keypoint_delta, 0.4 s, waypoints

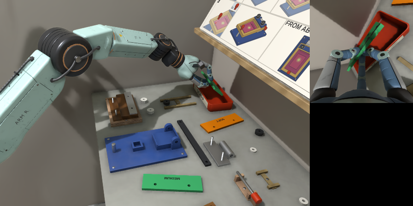R 209 446 874, 79 60 14, -59 80 -12, 4, tips 0 -12 145, 5 6 144, -7 6 143. Base. Camera 523, 0 53 85, 100 0 0

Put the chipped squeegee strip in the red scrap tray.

R524518504478530496479520497t500516492i492485492m508488493 B500500500
